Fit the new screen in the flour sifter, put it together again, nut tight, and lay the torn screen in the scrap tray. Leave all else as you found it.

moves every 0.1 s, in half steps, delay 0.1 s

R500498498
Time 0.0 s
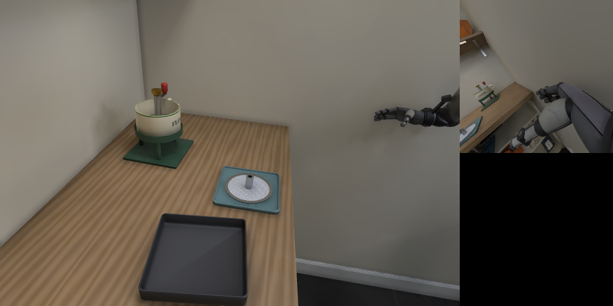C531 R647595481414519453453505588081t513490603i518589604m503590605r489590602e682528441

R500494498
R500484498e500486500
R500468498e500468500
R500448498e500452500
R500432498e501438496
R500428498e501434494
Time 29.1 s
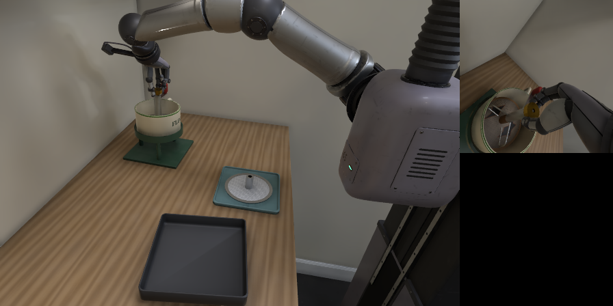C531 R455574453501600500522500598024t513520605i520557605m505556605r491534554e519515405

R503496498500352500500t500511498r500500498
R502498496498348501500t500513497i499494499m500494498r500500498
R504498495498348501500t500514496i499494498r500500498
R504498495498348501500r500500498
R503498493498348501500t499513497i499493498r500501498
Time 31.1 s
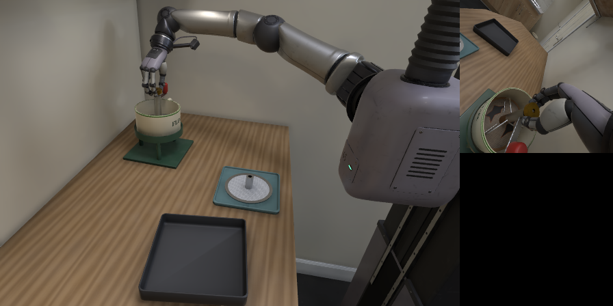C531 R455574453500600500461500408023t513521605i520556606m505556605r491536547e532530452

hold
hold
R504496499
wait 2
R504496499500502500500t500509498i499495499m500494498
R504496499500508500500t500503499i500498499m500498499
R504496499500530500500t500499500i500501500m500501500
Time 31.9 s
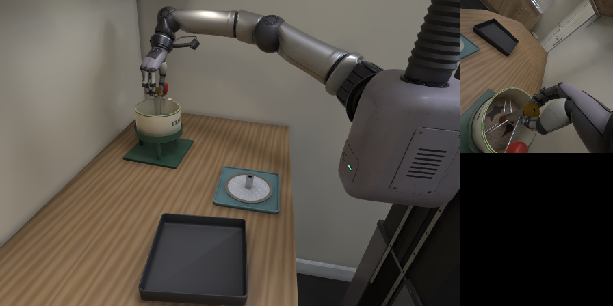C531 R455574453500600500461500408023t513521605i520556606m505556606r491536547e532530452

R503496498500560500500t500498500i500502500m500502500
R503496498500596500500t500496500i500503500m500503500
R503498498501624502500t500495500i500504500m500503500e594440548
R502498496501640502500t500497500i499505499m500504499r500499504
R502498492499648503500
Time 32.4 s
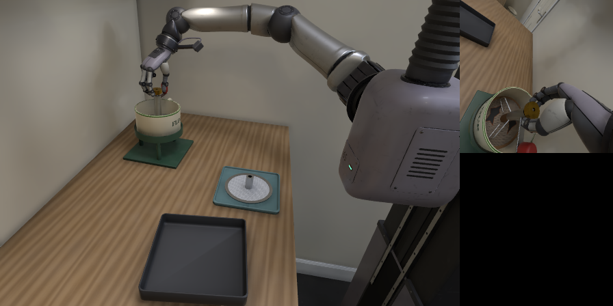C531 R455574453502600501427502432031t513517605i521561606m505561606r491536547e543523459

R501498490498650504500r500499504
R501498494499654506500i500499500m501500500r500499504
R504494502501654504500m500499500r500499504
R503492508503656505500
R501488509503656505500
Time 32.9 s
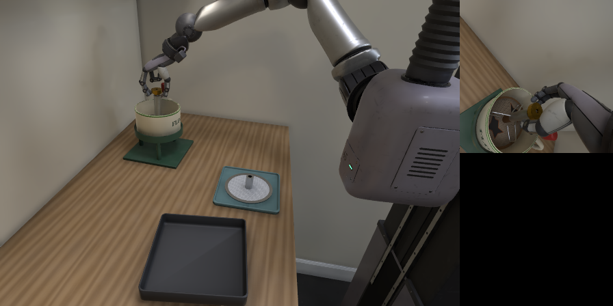C531 R456575452503600500403503522035t513516605i520563605m505563605r491534553e545500443

R498490504503658505500r500500501
R496492498505656504500
R497496492504656502500e414578401
R498500489503654501500
R498502487501652502500
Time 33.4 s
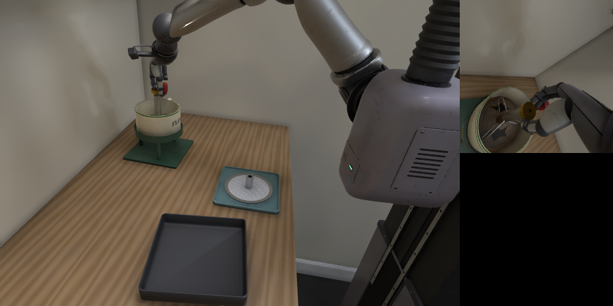C531 R456573454500600500469500595035t512515605i520562605m505562605r491534555e530500408

R499504488500634500500t501502500
R501506487499610498500
R502506489499572498500t501503500
Rt500501500
R506500494499516498500
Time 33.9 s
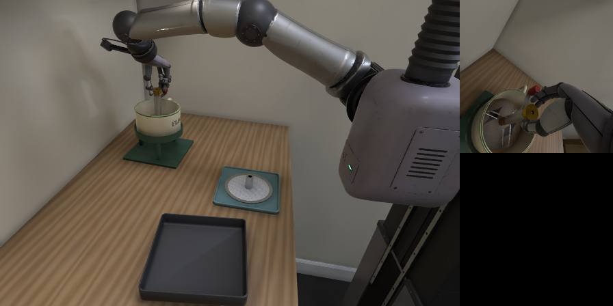C531 R455573453499600500550500587034t512516605i520562605m505562605r491534555e516520410

hold
hold
hold
R501500497500498500500t500504500i500496500m500496500
R501498497500496500500t500505500
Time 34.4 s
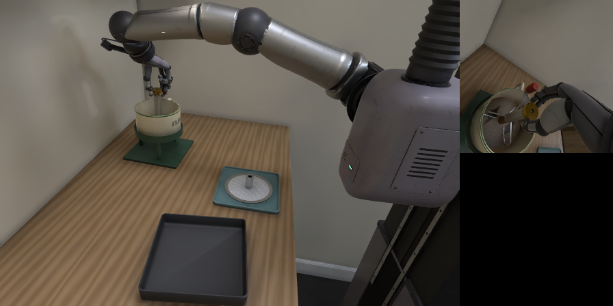C531 R456573453500600500556500583033t512516605i520562605m505562605r491534555e515523411

R501498497500494500500t500505500i500496500m500496500
R503498498500494500500t500499500i500496500m500496500
R503498498500492500500i500496500m500496500
R503498498500486500500i500501500m500496500
R501498497500464500500i500501500m500495500
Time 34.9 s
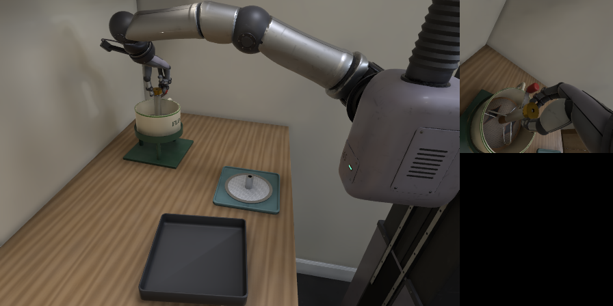C531 R455574453500600500553500585027t512518605i520557605m505556605r491534555e516522411

R501496497500438500500t500504500i500499500m501500500
R501496497501406502500t501508499i500496500m500498499r500500499
R502496496501380502500t501509498i500495499r500500497e568390479
R503496498500362500500m500496498
R503498498500352500500t500509498i499496499m500495498
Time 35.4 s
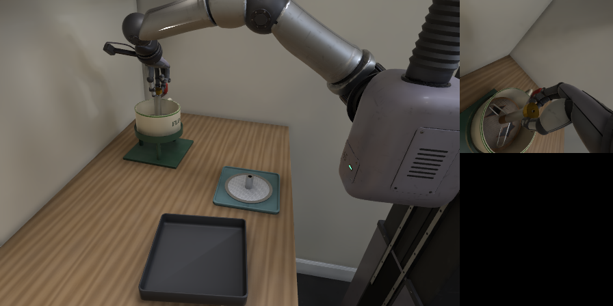C531 R455574453500600500514500599024t513519605i520556605m505555605r491534554e522510405

R502498496500348500500t499511498i499496499r500500498
R504498495498348501500t499512497i499495498r500500498
R503498493498348501500t499513497m500495498r500500498
R503498493498348501500i499493498r500500498
R503498493498346501500t498510498m500493498r500501498
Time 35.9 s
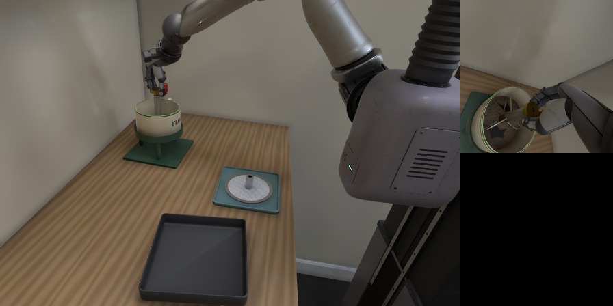C531 R455574453502600500426502567023t514521604i520557605m505555605r491534551e537495420

R501498494499346503500
R502496496498348504500r500501498
R504494502498350504500
R503492505497350502500t505511497i499496499m500491496r500501498
R506494506496352501500
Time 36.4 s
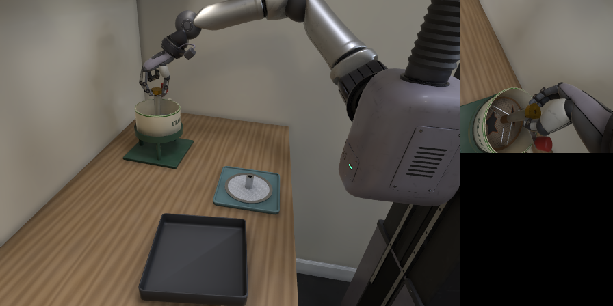C531 R455574452502600502404502473023t509520604i520554605m505556606r491535548e548513457

R505496504494368502500m500493497
R506496501492390503500
R506496498495426503500t498511498i499494499
hold
Rt497506499i500495499m501495498
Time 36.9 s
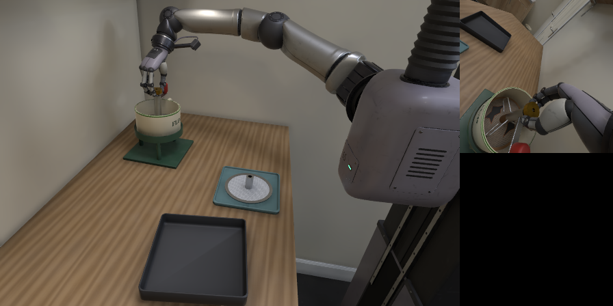C531 R455574453501600500454501411023t515521604i520557605m504555605r491536547e533529454

hold
Rt499507498
Rt500509498i499495498m500493497
Rt500507499i499496499m500494498
R503496498500502500500t500502500i500499500m500498500
R503496498500508500500t500499500i500501500m500501500
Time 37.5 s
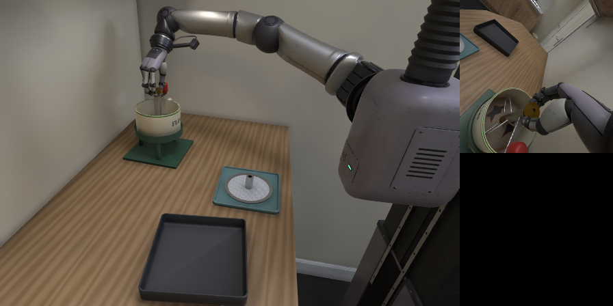C531 R455574453500600500461500408024t512520604i520556605m505557605r491536547e531530452

R503496498500532500500t500498500i500502500m500502500
R503496498500560500500t500497500i500503500m500503500
R504498499503596501500t500496500i500504500m500504500
R503498498501622502500e598442550
R502498496501640502500i500502500
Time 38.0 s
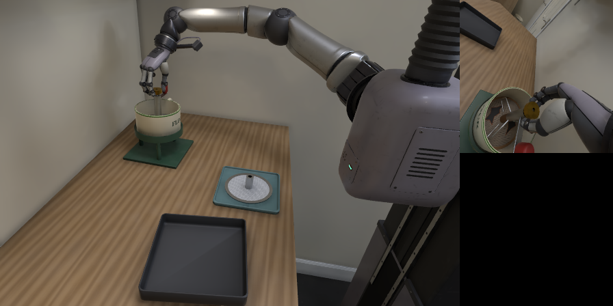C531 R455573453501600501434502425032t512517605i521561605m505561606r491536547e539526457

R502498492499648503500i500502500m500502500
R501498490498652504500i500501500
R503498493499654506500r500499503
R503494501501654504500t500501500i499500500m500500499r500498505
R503492508502656506500r500498506
